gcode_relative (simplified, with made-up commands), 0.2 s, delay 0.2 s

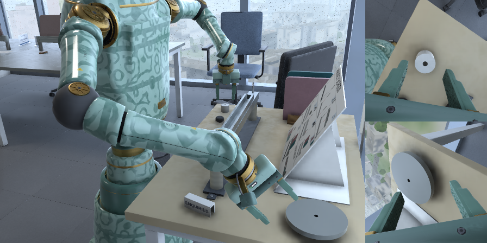R 586 -343 81, 55 33 -77, -66 -39 -64, 73. L 268 400 70, -4 10 -99, 95 31 -1, 56. Base. Camera 644 -1009 559, -35 85 -38, 93 37 -4

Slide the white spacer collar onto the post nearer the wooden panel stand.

T1 G91 G1 X5.2 Y3.8 Z-4.6 A3.1 B-5.5 C1.0 S72.8
